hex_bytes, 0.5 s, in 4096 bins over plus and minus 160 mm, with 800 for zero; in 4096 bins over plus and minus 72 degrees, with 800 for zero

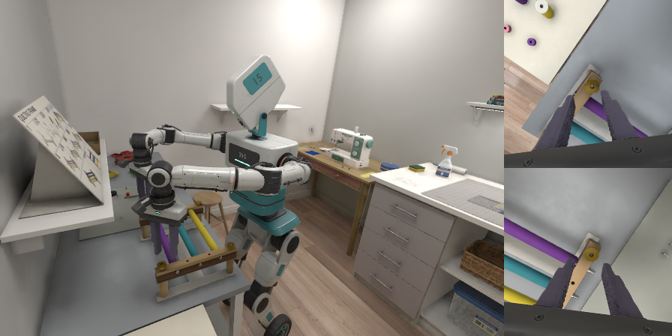R -401 529 933, 0 100 1, -79 -1 62, 47. L -228 532 641, 0 100 1, -96 0 26, 44. Base. Camera 709, 2 35 94, 100 -7 0

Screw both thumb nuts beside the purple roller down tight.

8798468B08077F77D9A1D87D8608988087FE7D6A78800800800
